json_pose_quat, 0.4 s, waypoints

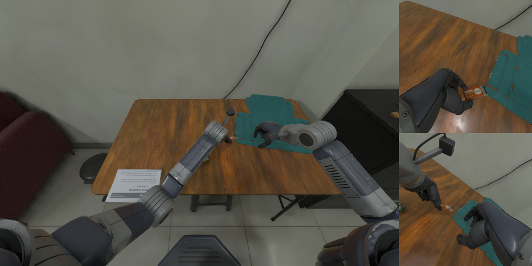R 506 -254 151, 11 17 -98, 98 16 14, 23, tips 15 21 125, 15 74 126, 6 43 74, -10 40 66, -21 39 60. L 571 -138 73, 11 -65 -75, -75 -55 36, 14, tips 15 -27 124, 15 -65 125, 7 -45 62, -11 -43 56, -22 -42 51. Base. Head 0 48. Camera 112 -2 640, 67 0 -75, 0 -100 0
{"right": {"position": [0.506, -0.254, 0.151], "rotation": [0.013, -0.639, -0.763, -0.100], "gripper": 0.023, "thumb": [0.015, 0.021, 0.125], "index": [0.015, 0.074, 0.126], "middle": [0.006, 0.043, 0.074], "ring": [-0.010, 0.040, 0.066], "little": [-0.021, 0.039, 0.060]}, "left": {"position": [0.571, -0.138, 0.073], "rotation": [0.294, 0.858, -0.373, 0.195], "gripper": 0.014, "thumb": [0.015, -0.027, 0.124], "index": [0.015, -0.065, 0.125], "middle": [0.007, -0.045, 0.062], "ring": [-0.011, -0.043, 0.056], "little": [-0.022, -0.042, 0.051]}, "base": [0.000, 0.000, 0.000], "head": [0.001, 0.838]}

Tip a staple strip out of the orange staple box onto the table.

{"right": {"position": [0.448, -0.291, 0.171], "rotation": [-0.020, -0.643, -0.759, -0.096]}, "left": {"position": [0.531, -0.174, 0.080], "rotation": [0.339, 0.895, -0.241, 0.161], "gripper": 0.000, "thumb": [0.016, -0.040, 0.121], "index": [0.017, -0.051, 0.121], "middle": [0.007, -0.045, 0.063], "ring": [-0.010, -0.043, 0.056]}, "head": [-0.002, 0.839]}
